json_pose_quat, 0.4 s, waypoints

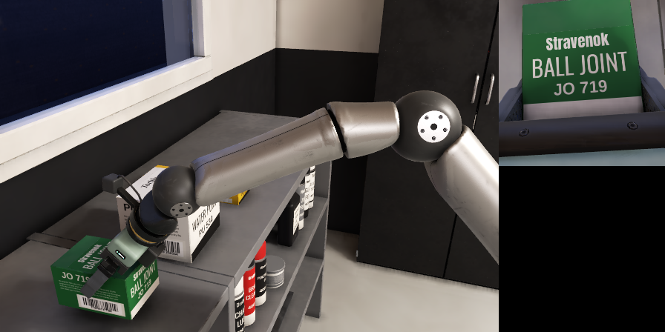R 768 125 410, 65 4 -76, 6 -100 0, 99. Camera 317 641 877, 32 -86 -39, -94 -35 0
{"arm": {"position": [0.768, 0.125, 0.410], "rotation": [0.010, -0.938, -0.030, -0.344], "gripper": 0.099}}

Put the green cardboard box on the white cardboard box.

{"arm": {"position": [0.769, 0.088, 0.519], "rotation": [0.009, -0.937, -0.030, -0.348], "gripper": 0.094}}
